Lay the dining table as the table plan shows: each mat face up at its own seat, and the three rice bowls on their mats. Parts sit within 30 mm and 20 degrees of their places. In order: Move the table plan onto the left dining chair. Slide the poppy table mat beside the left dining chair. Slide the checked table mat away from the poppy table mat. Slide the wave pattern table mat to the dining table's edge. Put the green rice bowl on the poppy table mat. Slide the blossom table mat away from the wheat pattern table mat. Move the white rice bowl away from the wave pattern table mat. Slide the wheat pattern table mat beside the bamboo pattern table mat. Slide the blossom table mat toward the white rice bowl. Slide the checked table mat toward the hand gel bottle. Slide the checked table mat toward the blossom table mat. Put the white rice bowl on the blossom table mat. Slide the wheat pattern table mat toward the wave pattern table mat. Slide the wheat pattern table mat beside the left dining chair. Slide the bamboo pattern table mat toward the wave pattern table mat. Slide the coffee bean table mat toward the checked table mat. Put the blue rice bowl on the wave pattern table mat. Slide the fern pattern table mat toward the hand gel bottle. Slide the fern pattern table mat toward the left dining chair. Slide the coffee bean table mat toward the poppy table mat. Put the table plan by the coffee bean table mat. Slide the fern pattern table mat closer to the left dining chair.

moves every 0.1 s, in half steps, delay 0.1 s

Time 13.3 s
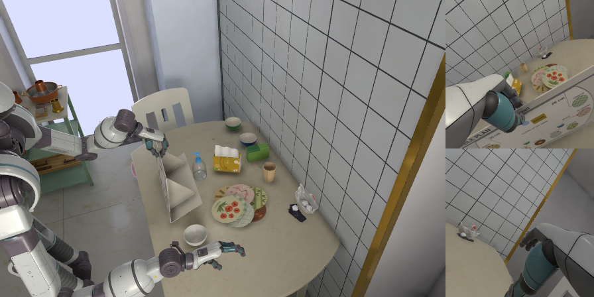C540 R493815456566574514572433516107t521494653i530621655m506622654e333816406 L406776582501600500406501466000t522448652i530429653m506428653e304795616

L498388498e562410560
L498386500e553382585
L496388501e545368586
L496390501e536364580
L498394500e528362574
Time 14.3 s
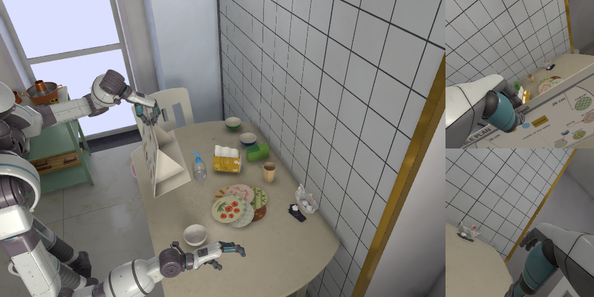C540 R493815456566574514572433516107t521494653i530621655m506622654e333816406 L404730581500600501406500466000t522447652i530429653m506428654e319742645

hold
hold
hold
L500498500
B503501500
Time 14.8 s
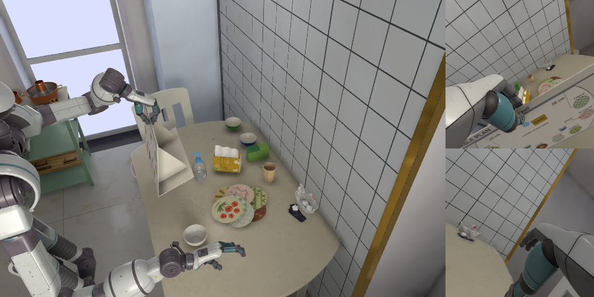C540 R493815456565574514573433516107t521494653i530621655m506622654e333816406 L404730581500600500406500466000t522447652i530429653m506428654e319742645

B511503498
B524506496
B537509494
B548511492
B557513490
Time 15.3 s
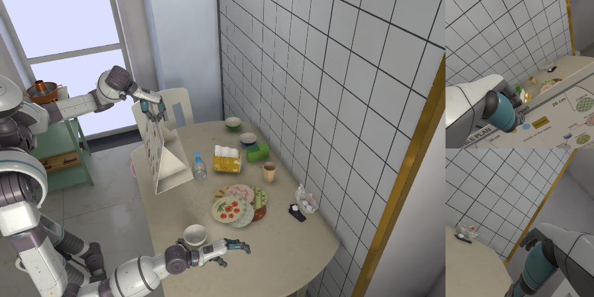C540 R503814461566574514573433514107t521494653i530621655m506622654e342816414 L416729588500600500405500468000t522447651i530429653m506428654e332741653

B563515490
B565516490
B564516489
B561515489
B556513491
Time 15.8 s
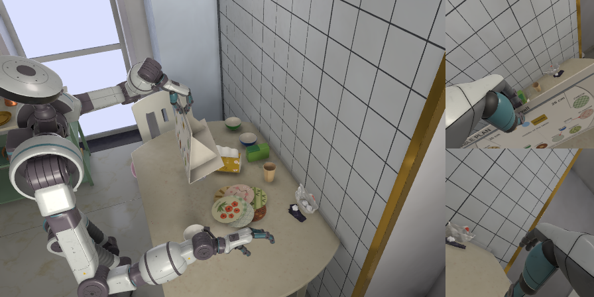C540 R529815473566574511573433512107t521494653i530621655m506622654e366816432 L447730604500600500404500471000t522447651i530429653m506428654e365741671

B547511493
B537509494
B525506495
Lt502488496 B512503498
hold
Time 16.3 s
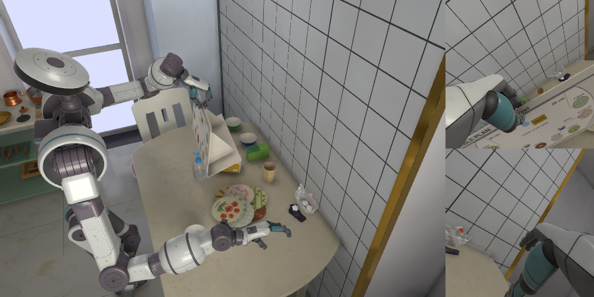C540 R543815480566575509574433510107t521494653i530621655m506622654e379816442 L464730612499600500404499473000t522447652i530429653m506428654e383741680

hold
hold
hold
hold
hold
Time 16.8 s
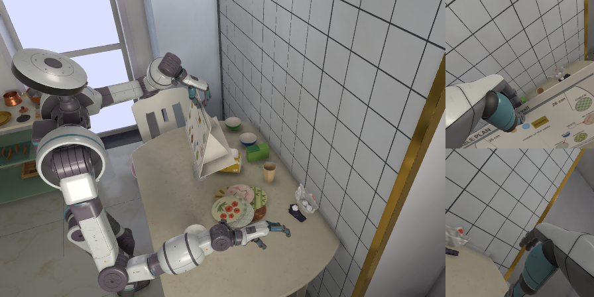C540 R542815479566574510574433510107t521494653i530621655m506622654e378816441 L462730611500600500404500473000t522447652i530429654m506428654e382741680

hold
hold
hold
hold
L490498521500490500500e480482519
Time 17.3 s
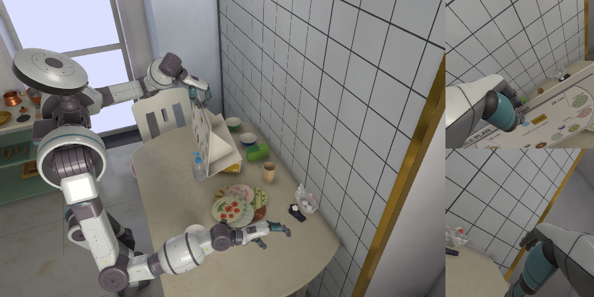C540 R542815479566574510573433510107t521494653i530621655m506622654e379816441 L462730611500600500404500473000t522447652i530429654m506428654e382741680

L476498540500480500500e458462540
L462496560500470500500e438442554
L454498569500466500500t503488496m500506498e428434557
L453496576500462500500e422428554
L455496575500462500500e420428548
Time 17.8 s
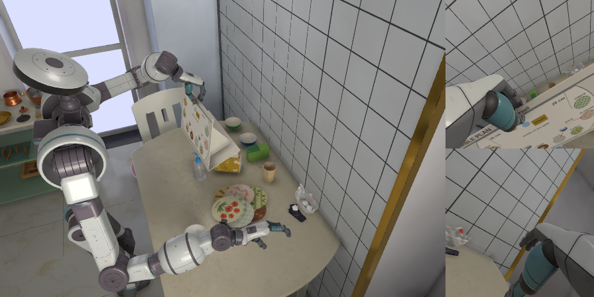C540 R542815479566574510573433510107t521494653i530621655m506622654e379816441 L453730626500600500414500449000t522447652i530429654m506428654e367728693

L455498573500462500500e421430542
L455498573500460500500t502487495i499509497e424434535
L453496576500460500500e424436529
L453494576502462500500e425440522
L453498576500462502500e428444518
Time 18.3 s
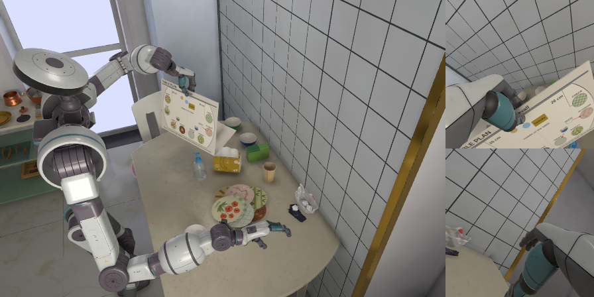C540 R542815479566574510573433510107t521494653i530621655m506622654e379816441 L442730645500600500436500423000t522447652i530429654m506429654e346711701

L455496575500462502500e432448515
L455498575500462500500e435454510
L455496573502462500500e438462507
L455494573502462500500e444478506
L455496575502462500500e449484503
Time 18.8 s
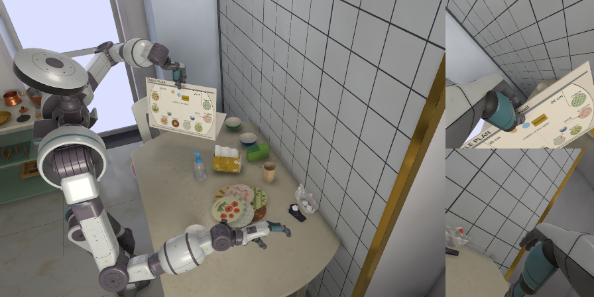C540 R542814479567574510573433510107t521494653i530621655m506622654e379816441 L430729664501600500466500406000t522447652i530429654m506429654e329701704

L455502575500460502500e447476503
L455496575500462502500e447462499
L456494571502464502500e448458497
L459498566502466500500e452464496
L461496564502466500500e458466495
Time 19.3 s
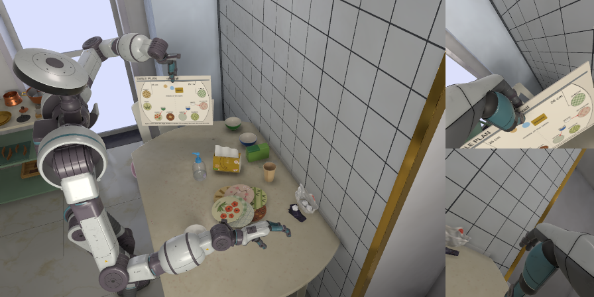C540 R542815479567574510573433510107t521494653i530621655m506622654e379816441 L418729683501600500499500400000t522447652i530429654m506429654e315693704

L463500563500468502500e462466494
L461498564502468500500e463466492
L460504568502464500500e464472494
L461524564500466502500e471488496
L471554547500476502500e480512500
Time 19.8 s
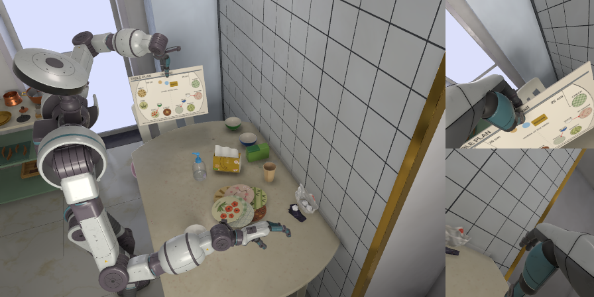C540 R542815479566574510574433510107t521494653i530621655m506622654e379816441 L408731700501600499529499404000t522447652i530429654m506429654e305687702

L483586526502486502500e488524503
L494606510e499530504
L500600500e501524504
L500604498e507522503
L500604498e505516503
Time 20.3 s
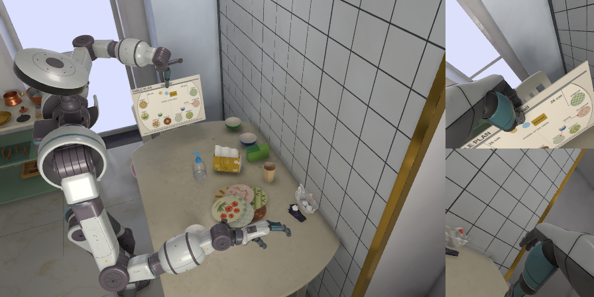C540 R542816479566575509574433510107t521494653i530621655m506622654e379817441 L406757704499600500534500406000t522447652i530429654m506429654e305693703

L500600500t501487495i500510497
L498604500
L498600498e513530505
L500584498e511534504
L500570498e509532504
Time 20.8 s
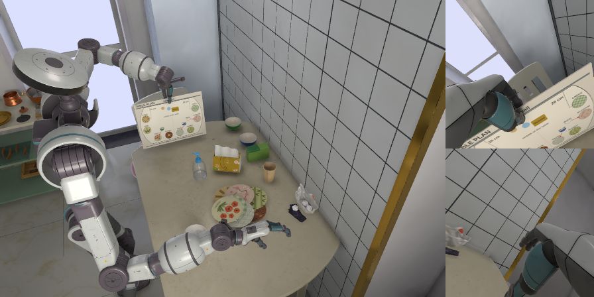C540 R542816479566575509574433510107t521494653i530621655m506622654e378816441 L406783704499600500534501406000t522447652i530429654m506429654e308699704

L498548509e504518501
L488536529
L484514547
L477512556
L476518558
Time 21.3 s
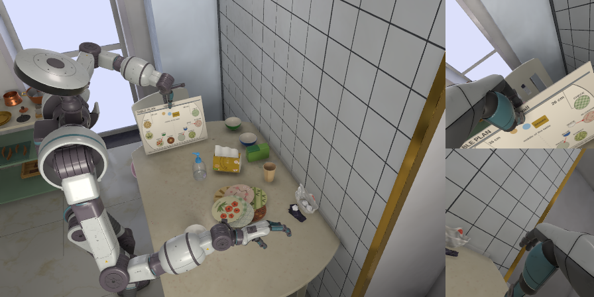C540 R542815479566574510573433510107t521494653i530621655m506622654e379816441 L403791712500600500534500406000t522447652i530429654m506428654e305703704

L479520556
L482522551
L486518540
L489512527
L493506514
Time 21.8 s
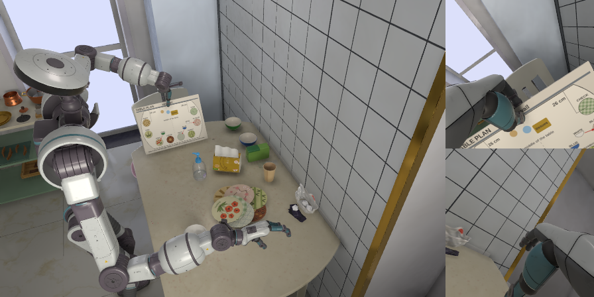C540 R542815479566574510573433510107t521494653i530621655m506622654e379817441 L399796723500600500534500406000t522447652i530428655m506428654e299706703

hold
hold
hold
L502500500t501490496i499508497
Lt499508503i500485501m500495500
Lt499545504i501450496m499464500
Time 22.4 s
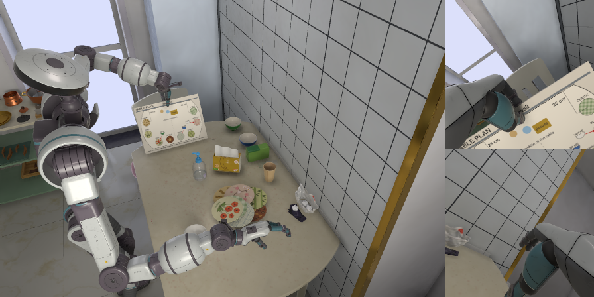C540 R542815479566574510573433510107t521494653i530621655m506622654e379817441 L399796724500600500534500406001t522447652i530425655m506426655e299706703

Lt500577493i501427485m499432490
Lt500573483i500433475m500431481
Lt499550479m501451478
Lt499527482
Lt503514489i499496497m500491493
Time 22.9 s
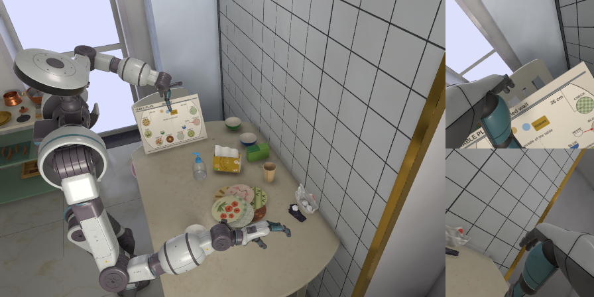C540 R542815479566574510573433510107t521494653i530621655m506622654e379817441 L399796724500600500534500406119t518538637i530342631m506343634e299706703

hold
Lt501502497
hold
Rt500499500i500503499
Rt500490497i500513494m500507497
Rt498477491i500523488m500520491
Rt499469483i500529481m500530483
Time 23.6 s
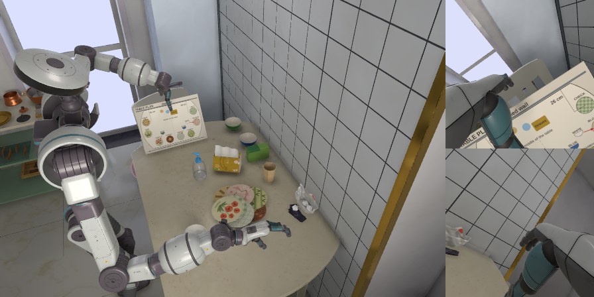C540 R542815479566574510573433510119t521488652i530630651m506626653e379817441 L399796724500600500534500406119t521544630i530341631m506340632e299706703

Rt502473481i500525482m500528482
Rt501484485
Rt501495493m500509493
Rt499498497i500502498
hold
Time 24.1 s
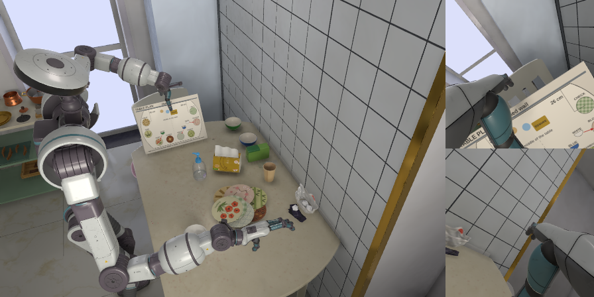C540 R542815479566574510573433510119t522456631i530659631m506660632e379817441 L399796724500600500534500406119t521544630i530341631m506340632e299706703

R495502513494494501500t500503502i500496504m500496504 L500484500t500496503i500503503m500503503
R483508536482482504500t500507506i500493507m500492508 L500452500t500493507i500507507m500507507
R470514560473470506500t500510510i500490510m500489510 L508424498501512496500t500490510i500509509m500510509
R459522576466458505500t500510509i500495505m500494505 L522412499501532487500i500503503m500502502
R452526590462450506500t500504504i500494505m500495504 L536426498504548481500t500497502i500503502m500502501
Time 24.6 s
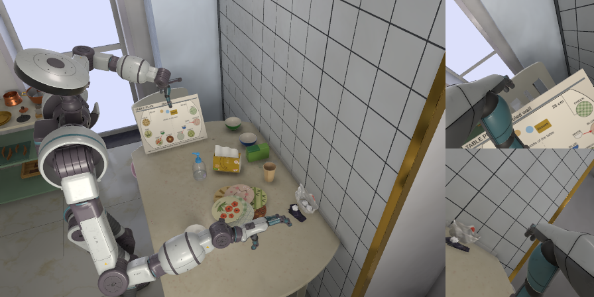C540 R538817488563577508572438530119t521464638i530651639m506651641e382809427 L400786724502600501529500404119t521536639i529348638m506348639e293707702

R448528599462444504500t500502501 L545452498507558476500t500502498i500503502m500501501
R447530604464442504500i500497502 L549476500509562476500t500499500i500505504m500505504
R447530604466438505500t500501500 L551484499511564475500t500497502m500504504
R448530599467438509500t500499500i500498501m500499501e618372441 L551484499515564474500m500503503
R449530593470438511500t500505503i500493503m500496501e611396476 L549484500518564471500m501500500
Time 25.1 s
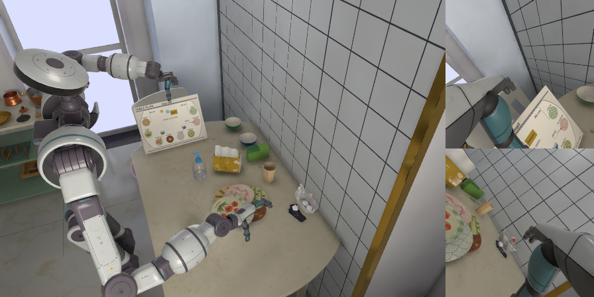C540 R524825513557582510546458578119t522468641i530647642m506648643e404783406 L413775724521598502477507403119t521533640i529353642m506352643e278711698

R449530593473438516500t500499500i500501500m500499500e599436511 L549484500520564471500t500498501i500504502m500502500
R449532593474438522500t500500499i500500499m500499500e592464537 L547488500523562473500t500503498i501500500m500501500
R455524594479438527500t500499499i500504498m500502499e593480560 L551484499525560472500t500499501i500499500
R460518591480440531500i500502499e588492577 L551484499527560474500t500499501i500502501
R463522582483444534500 L551490499529558475500t500493504i500507503m500503501
